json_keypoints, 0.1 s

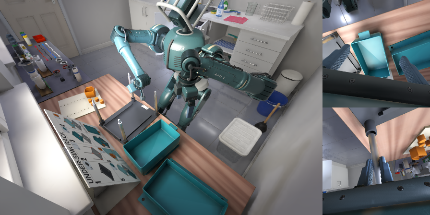R 379 -96 121, 0 -71 -71, 100 0 0, 16. L 359 330 283, -1 0 -100, 43 90 0, 110. Base. Camera 734 624 742, -45 -54 -71, -77 64 0
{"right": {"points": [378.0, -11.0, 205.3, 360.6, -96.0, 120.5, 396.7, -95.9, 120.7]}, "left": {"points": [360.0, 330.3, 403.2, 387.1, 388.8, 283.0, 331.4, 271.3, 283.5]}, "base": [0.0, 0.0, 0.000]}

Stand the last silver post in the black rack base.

{"right": {"points": [378.3, -13.8, 196.2, 368.8, -98.0, 110.6, 388.8, -98.0, 110.7]}, "left": {"points": [360.0, 330.3, 403.3, 387.1, 388.8, 283.0, 331.4, 271.3, 283.6]}, "base": [0.1, -0.1, 0.000]}
